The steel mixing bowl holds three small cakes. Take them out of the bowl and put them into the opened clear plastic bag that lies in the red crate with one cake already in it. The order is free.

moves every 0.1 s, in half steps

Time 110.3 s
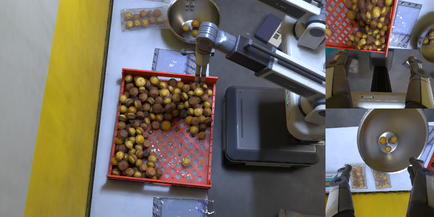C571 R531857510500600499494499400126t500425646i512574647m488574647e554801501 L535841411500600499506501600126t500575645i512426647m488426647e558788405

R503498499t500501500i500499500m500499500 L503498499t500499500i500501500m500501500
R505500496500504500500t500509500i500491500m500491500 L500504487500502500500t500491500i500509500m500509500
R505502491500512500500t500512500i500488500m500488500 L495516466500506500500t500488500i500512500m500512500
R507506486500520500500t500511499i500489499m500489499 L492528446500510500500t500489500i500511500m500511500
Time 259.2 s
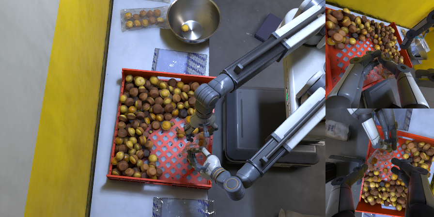C571 R534848342499595470401495486051t500465646i512534647m488534647e553796375 L527861328448556565540449576000t500503646i512496648m488496648e578827305

hold
hold
hold
hold
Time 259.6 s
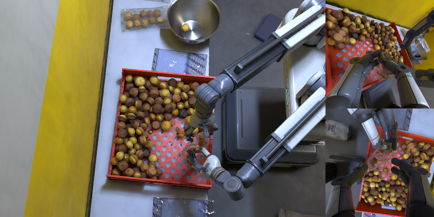C571 R534848342499595470401495486051t500465646i512534647m488534647e553796375 L527861328448556565540449576000t500503646i512496648m488496648e578827305

hold
hold
hold
hold
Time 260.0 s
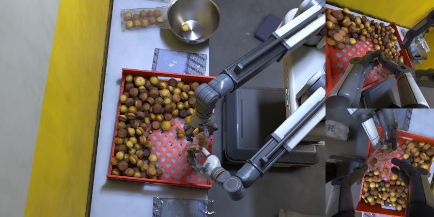C571 R534848342499595470401495486051t500465646i512534647m488534647e553796375 L527861328448556565540449576000t500503646i512496648m488496648e578827305

hold
hold
hold
hold
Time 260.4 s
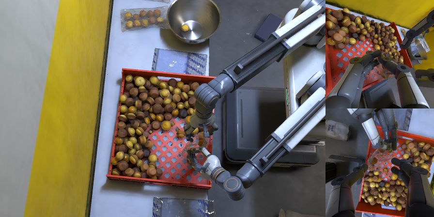C571 R534848342499595470401495486051t500465646i512534647m488534647e553796375 L527861328448556565540449576000t500503646i512496648m488496648e578827305

hold
hold
hold
hold
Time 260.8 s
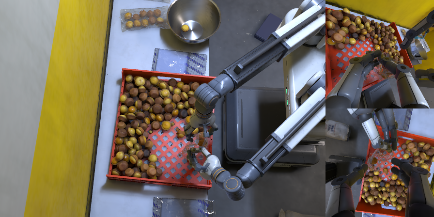C571 R534848342499595470401495486051t500465646i512534647m488534647e553796375 L527861328448556565540449576000t500503646i512496648m488496648e578827305

hold
hold
hold
hold
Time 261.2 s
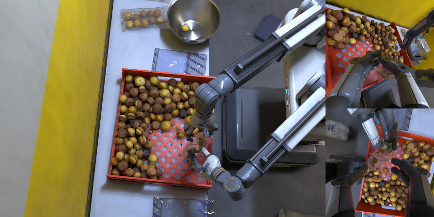C571 R534848342499595470401495486051t500465646i512534647m488534647e553796375 L527861328448556565540449576000t500503646i512496648m488496648e578827305

hold
hold
hold
hold
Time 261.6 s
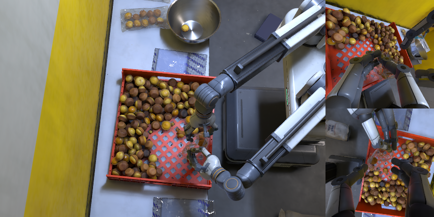C571 R534848342499595470401495486051t500465646i512534647m488534647e553796375 L527861328448556565540449576000t500503646i512496648m488496648e578827305

hold
hold
hold
hold
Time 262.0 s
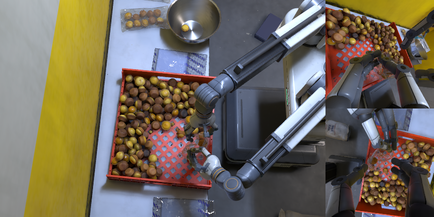C571 R534848342499595470401495486051t500465646i512534647m488534647e553796375 L527861328448556565540449576000t500503646i512496648m488496648e578827305

hold
hold
hold
hold
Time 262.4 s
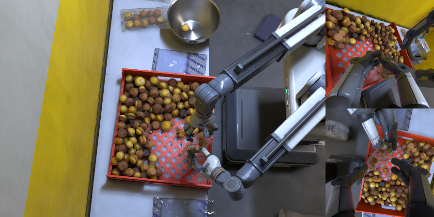C571 R534848342499595470401495486051t500465646i512534647m488534647e553796375 L527861328448556565540449576000t500503646i512496648m488496648e578827305

hold
hold
hold
hold
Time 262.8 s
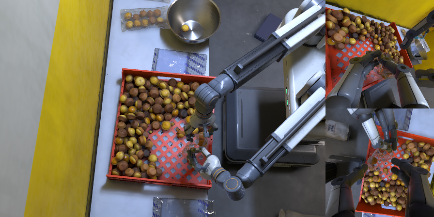C571 R534848342499595470401495486051t500465646i512534647m488534647e553796375 L527861328448556565540449576000t500503646i512496648m488496648e578827305

hold
hold
hold
hold
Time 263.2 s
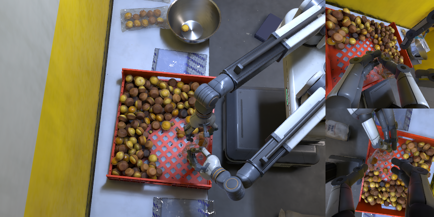C571 R534848342499595470401495486051t500465646i512534647m488534647e553796375 L527861328448556565540449576000t500503646i512496648m488496648e578827305

hold
hold
hold
hold
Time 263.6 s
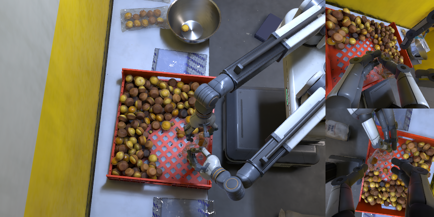C571 R534848342499595470401495486051t500465646i512534647m488534647e553796375 L527861328448556565540449576000t500503646i512496648m488496648e578827305

hold
hold
hold
hold
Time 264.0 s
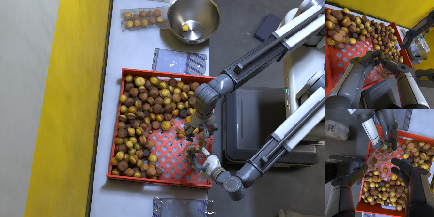C571 R534848342499595470401495486051t500465646i512534647m488534647e553796375 L527861328448556565540449576000t500503646i512496648m488496648e578827305

hold
hold
hold
hold
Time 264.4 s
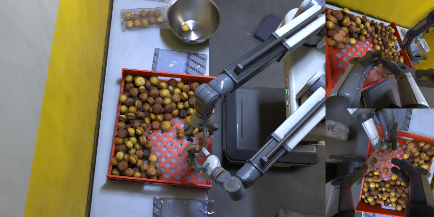C571 R534848342499595470401495486051t500465646i512534647m488534647e553796375 L527861328448556565540449576000t500503646i512496648m488496648e578827305

hold
hold
hold
R497496510496496498500
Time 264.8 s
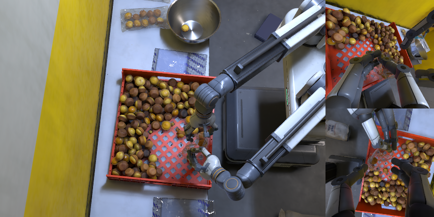C571 R534848342499595470401495486051t500465646i512534647m488534647e553796375 L527861328448556565540449576000t500503646i512496648m488496648e578827305

R493494521493490496500
R490492528491488495500
R491492527489488494500
R492494523492490494500
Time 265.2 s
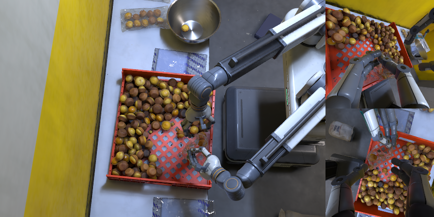C571 R532847346505593465402497479051t500465646i512534647m488534647e549796382 L527861328448556565540449576000t500503646i512496648m488496648e578827305

R494494520494492495500
R496496512
R500496504498498499500
hold
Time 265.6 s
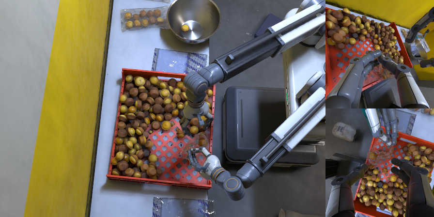C571 R531847348509592462403499475051t500465646i512534647m488534647e546796385 L527861328448556565540449576000t500503646i512496648m488496648e578827305

hold
hold
hold
hold
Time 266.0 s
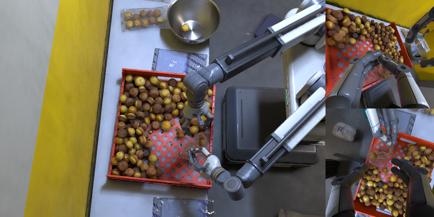C571 R531847348509592462403499475051t500465646i512534647m488534647e546796385 L527861328448556565540449576000t500503646i512496648m488496648e578827305

hold
hold
hold
hold
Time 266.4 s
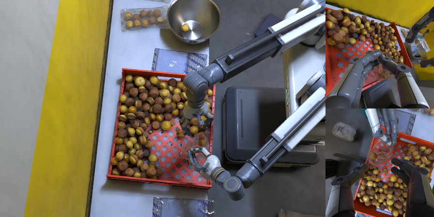C571 R531846348509592462403499475051t500465646i512534647m488534647e546796385 L527861328448556565540449576000t500503646i512496648m488496648e578827305

hold
hold
hold
hold
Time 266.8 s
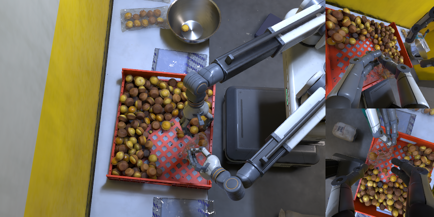C571 R531847348509592462403499475051t500465646i512534647m488534647e546796385 L527861328448556565540449576000t500503646i512496648m488496648e578827305

hold
hold
hold
R502502514494500499500t500495500i500505500m500505500
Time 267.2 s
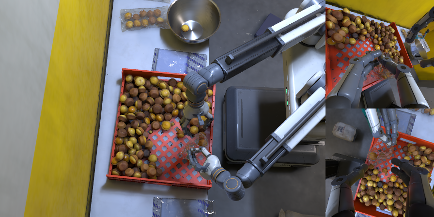C571 R531847348509592462403499475052t500465646i512534647m488534647e546796385 L527861328448556565540449576000t500503646i512496648m488496648e578827305

R500508527488502498500t500487500i500513500m500513500
R499512540481504497500t500479500i500521500m500521500
R499514545479504498500t500474500i500525500m500525500
R499518549475504496500t500473500i500524500m500526500
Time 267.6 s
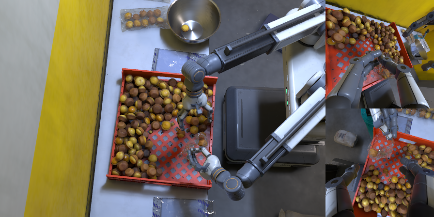C571 R530850356509586449403497478102t500439646i512558648m488559647e546801397 L527861328448556565540449576000t500503646i512496648m488496648e578827305

R498522546473506495500i500520499m500520499
R498526542473506495500
R499530533473506495500t500497499
R499532524473504495500
